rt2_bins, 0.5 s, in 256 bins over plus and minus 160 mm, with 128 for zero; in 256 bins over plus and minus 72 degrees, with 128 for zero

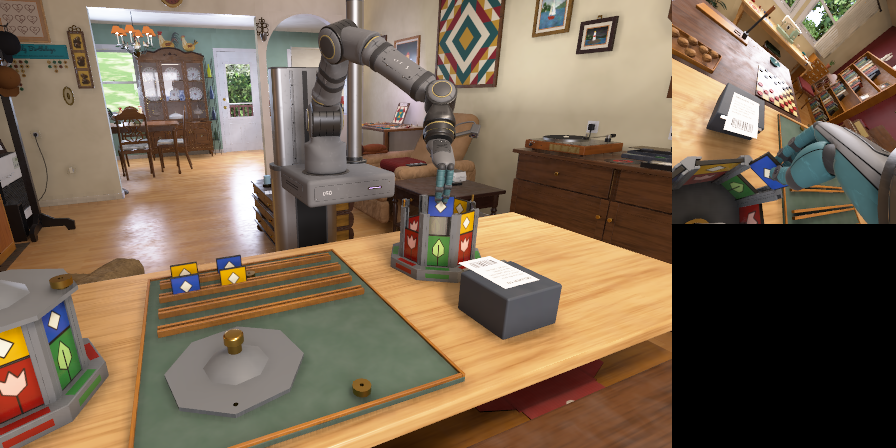R 585 43 177, 1 -2 -100, 82 -57 2, 0, tips 12 33 104, 17 46 106, 3 46 105. Base. Camera 1210 -458 381, -87 37 -32, 40 92 -2

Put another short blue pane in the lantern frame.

0 128 128 115 128 128 128 254 128 128 128 128 128 128 128 128 128 128 128 128
